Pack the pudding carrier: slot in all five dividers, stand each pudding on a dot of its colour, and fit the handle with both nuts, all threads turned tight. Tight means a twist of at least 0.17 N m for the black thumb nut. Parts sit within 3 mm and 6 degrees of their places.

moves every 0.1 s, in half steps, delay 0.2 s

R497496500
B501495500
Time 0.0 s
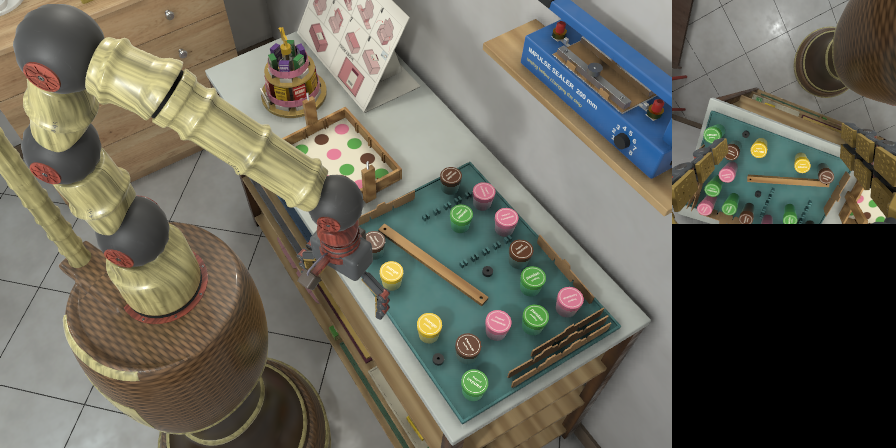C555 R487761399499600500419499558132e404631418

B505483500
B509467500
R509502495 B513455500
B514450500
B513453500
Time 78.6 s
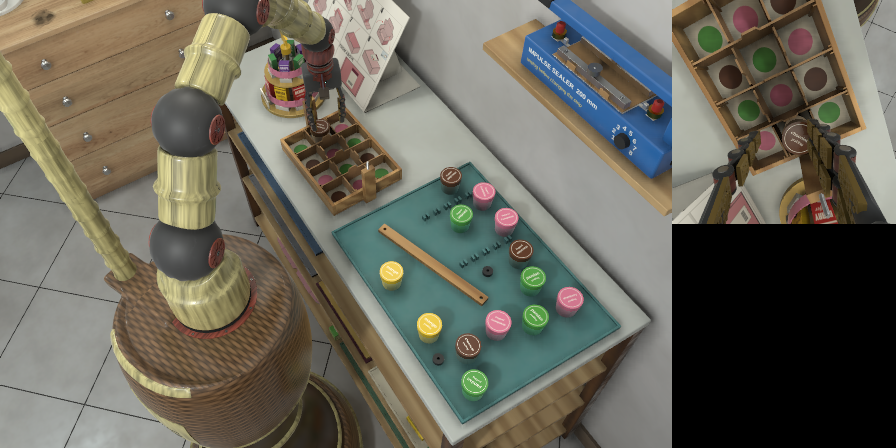C555 R471816561500600500402500483063e444673490

R595488443499502499500
R591492436
R589494432
R585494427500502497500
R581492423
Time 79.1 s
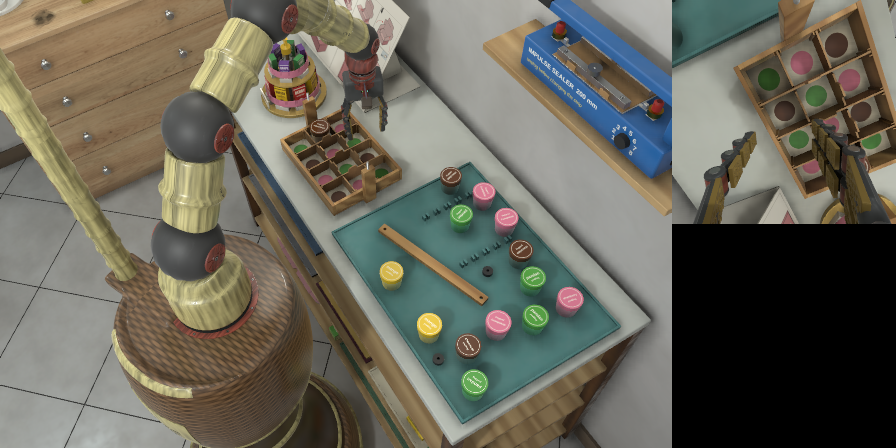C555 R496813547500600500401500484072e457670482

R576492417500502500500
R573494414500502500500
R569494410499502499500
R563494407499502499500
R556494402499502499500
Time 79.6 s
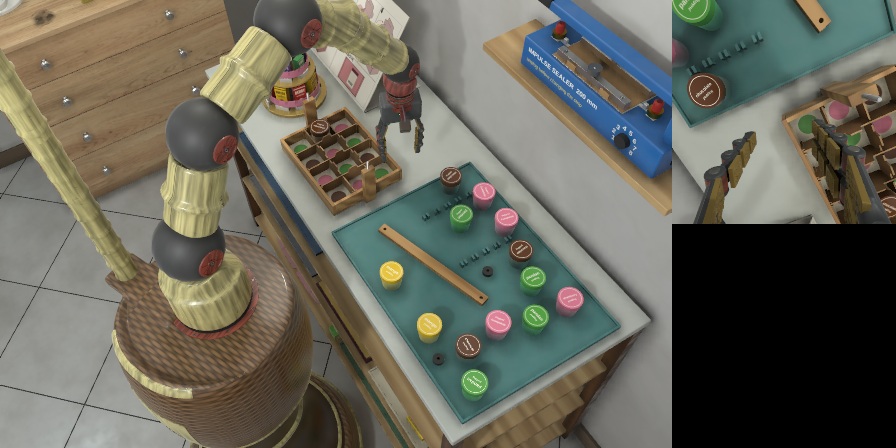C555 R519812525500600501401500486072e469667469

R552494401499502499500
R549494401499502499500
R548494399499502499500
R544494398499502499500
R539494396
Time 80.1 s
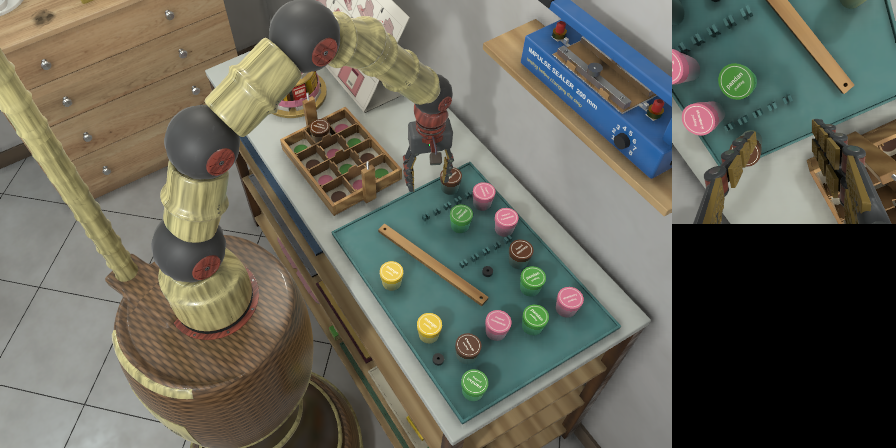C555 R532812502500600501401500487072e475665458

R537494396499502499500
R535494395
R532496395497502500500
R532494395497502500500
R532492395
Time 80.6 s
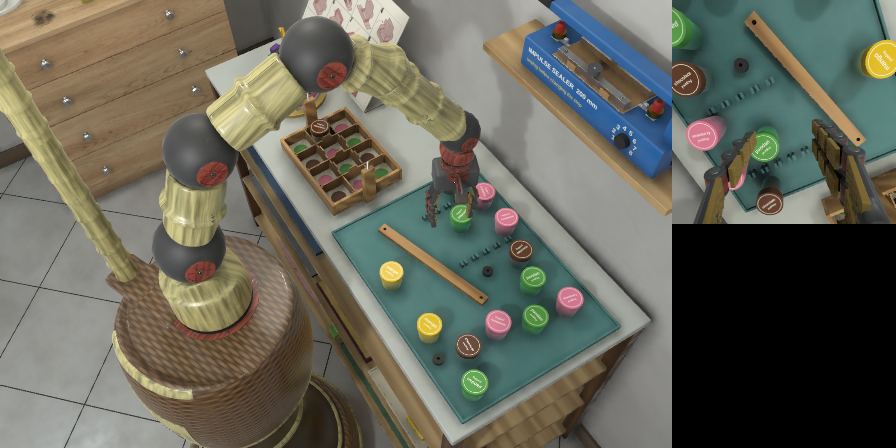C555 R543811475500600501401500489072e480662444

R532492395499502499500
R531492393499504499500
R530494395
R531494396
R531494399
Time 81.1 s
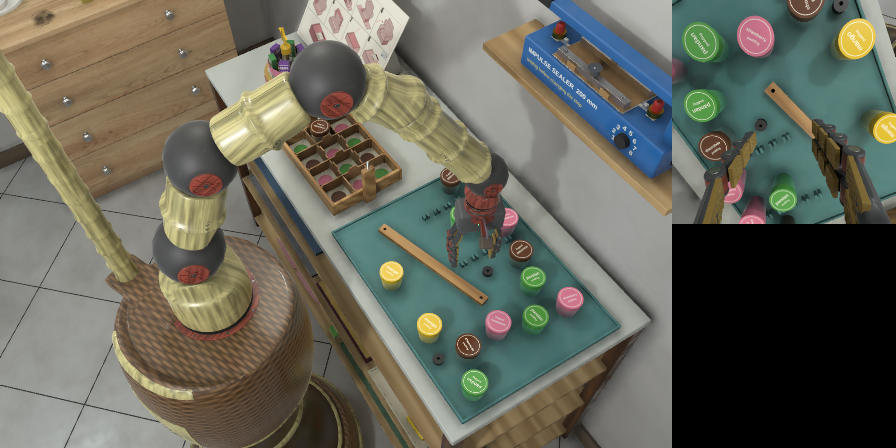C555 R552810447500600501400500491072e485661430

R532496406499502499500
R529500417
R522510433497502500500
R517516448
R509520469
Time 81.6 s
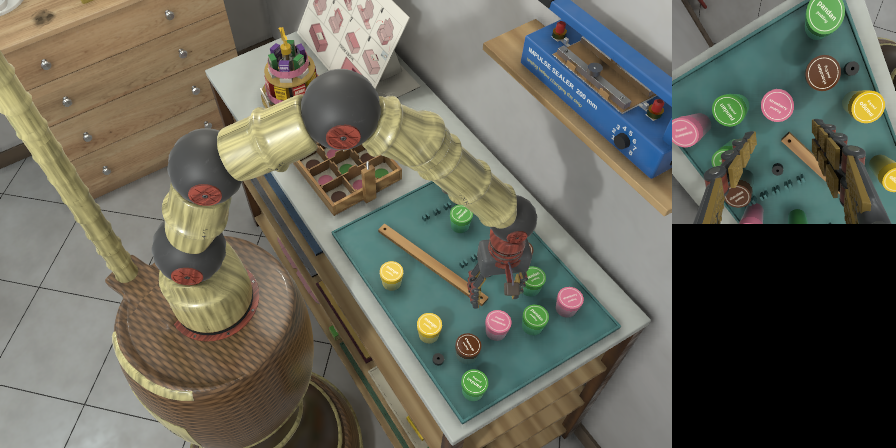C555 R561810423500600501400500492072e489663418

R505522485
R500512494
hold
hold
hold
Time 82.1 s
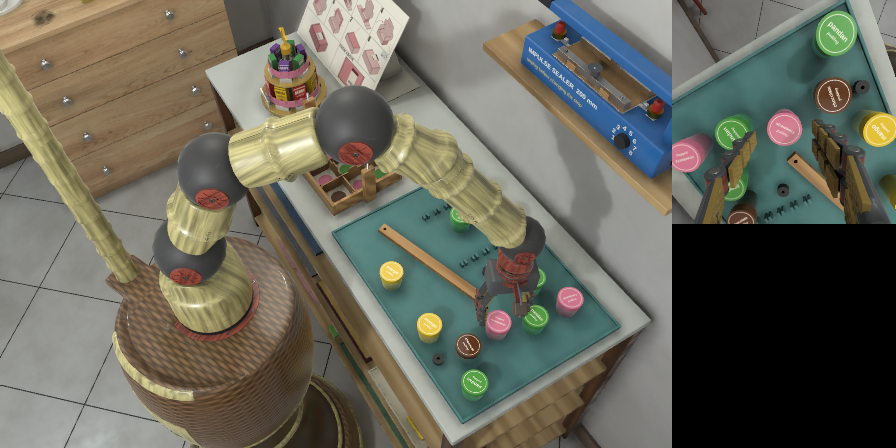C555 R563815417500600500400500492072e494667414

R497498500
hold
R497498503
R496498504
hold
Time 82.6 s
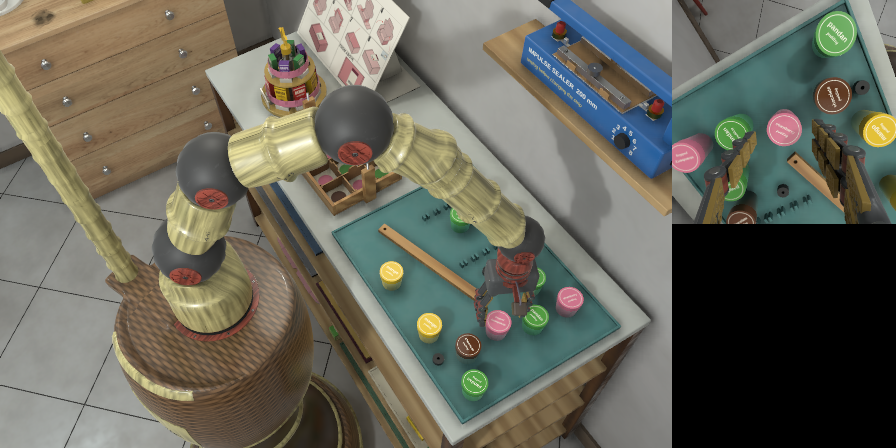C555 R563816417500600500400500492072e494667414

hold
hold
R499510499
R499522499
R497532500
R499528499
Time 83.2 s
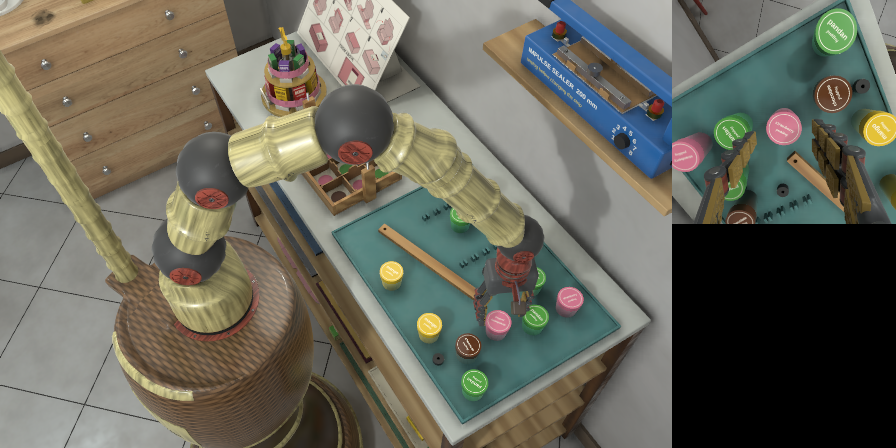C555 R563816417500600500400500492072e494668414

R497522500
R497512500
R497504500
hold
hold
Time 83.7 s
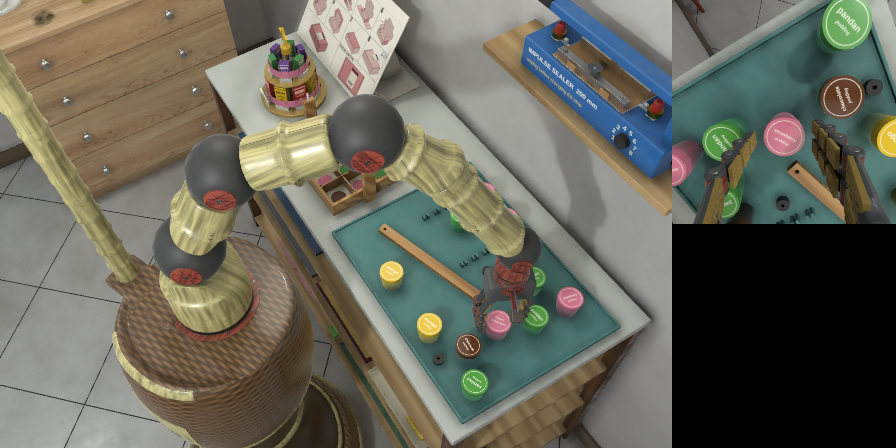C555 R563824417500600500400500492072e498672414

R497496500500502500477
hold
hold
hold
hold
